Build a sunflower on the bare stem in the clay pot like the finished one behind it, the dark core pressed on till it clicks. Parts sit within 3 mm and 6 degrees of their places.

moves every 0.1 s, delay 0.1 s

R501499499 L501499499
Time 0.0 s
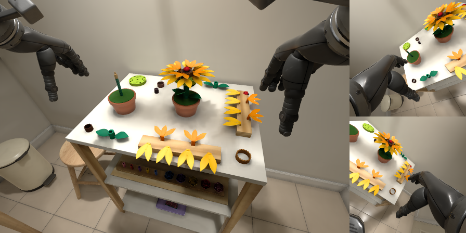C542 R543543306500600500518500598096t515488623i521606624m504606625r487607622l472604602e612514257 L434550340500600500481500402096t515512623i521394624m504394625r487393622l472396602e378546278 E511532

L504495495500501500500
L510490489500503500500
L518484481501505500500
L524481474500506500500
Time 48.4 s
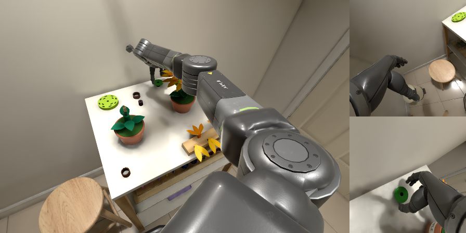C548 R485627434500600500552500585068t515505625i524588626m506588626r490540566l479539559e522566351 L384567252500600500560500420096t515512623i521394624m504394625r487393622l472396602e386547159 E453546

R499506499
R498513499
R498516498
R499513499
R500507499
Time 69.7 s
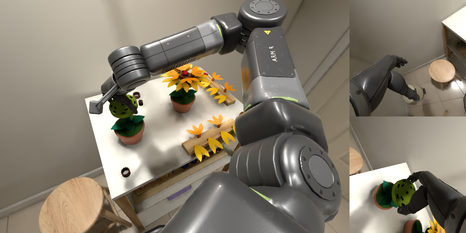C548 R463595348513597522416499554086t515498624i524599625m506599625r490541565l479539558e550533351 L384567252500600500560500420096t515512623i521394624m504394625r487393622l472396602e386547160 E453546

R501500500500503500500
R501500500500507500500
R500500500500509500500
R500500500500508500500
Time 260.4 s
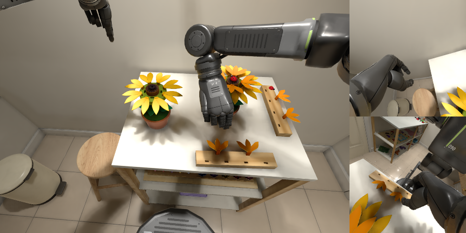C553 R537596321523597504515501401016t514525624i515569626m506543575r490540566l478539559e580530304 L449565387500600500526500404008t515469625i516437626m507456574r490459566l479461559e404521302 E505549

R519507491500480499500e504488495
R519507492500480499500e505486494
R519508491500480499500
R519508491501480499500
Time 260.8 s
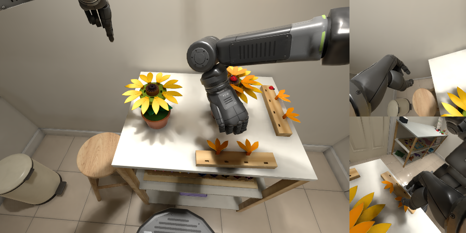C553 R544599318522597511543501410016t514525624i515569626m506543575r490540566l478539559e582525302 L449565387500600500526500404008t515469625i516437626m507456574r490459566l479461559e404521302 E505549

R519510491501480499500
R518510492500480499500
R517510492500481499500e511498495
R517511492501480499500
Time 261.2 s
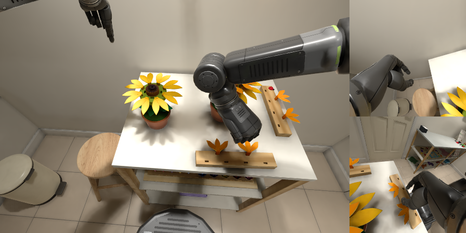C553 R551604316519597518566501425016t514525624i515569626m506543575r490540566l478539559e587525300 L449566387500600500526500404008t515469625i516437626m507456574r490459566l479461559e404522302 E505549

R517511492501480499500
R516512493501480500500
R516512493500481500500
R515514493500480499500
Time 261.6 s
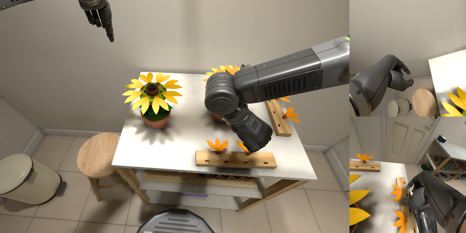C553 R558608313514596523585501447016t514525624i515569626m506543575r490540566l478539559e592525298 L449565387500600500526500404008t515469625i516437625m507456574r490459566l479461559e404521302 E505549

R514515494501480499500
R512517494501480499500e512511497
R510516495501481500500
R507515496501484500500
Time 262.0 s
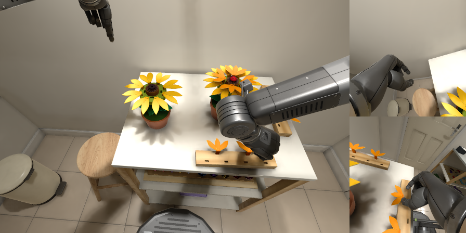C553 R563615311508596527596500473016t514525624i515569626m506543575r490540566l478539559e597528296 L449565387500600500526500404008t515469625i516437625m507456574r490459566l479461559e404521302 E505549

R504512497501487500500
R502510498500490500500
R501507499500492500500
hold
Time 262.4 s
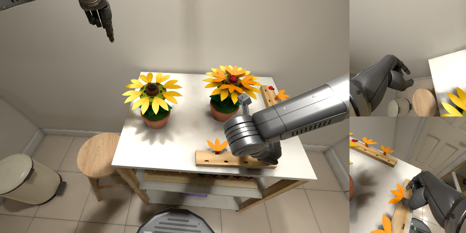C553 R565620311502596529600500492016t514525624i515569626m506543575r490540566l478539559e599531296 L449565387500600500526500404008t515469625i516437625m507456574r490459566l479461559e404521302 E505549

hold
hold
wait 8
R500500499
hold
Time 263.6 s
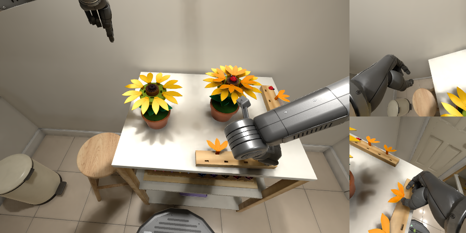C553 R565621310501596529600500496016t514525624i515569626m506543575r490540566l478539559e600531296 L449565387500600500526500404008t515469625i516437626m507456574r490459566l479461559e404521302 E505549

hold
R500499500
hold
hold
R500506499
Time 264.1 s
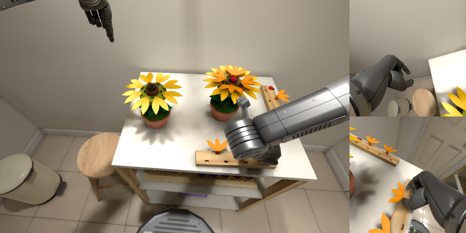C553 R565622311501596529600500496016t514525624i515569626m506543575r490540566l478539559e599531296 L449565387500600500526500404008t515469625i516437626m507456574r490459566l479461559e404521302 E505549

R499513498501499500500
R499517498
R500514499
R500508499
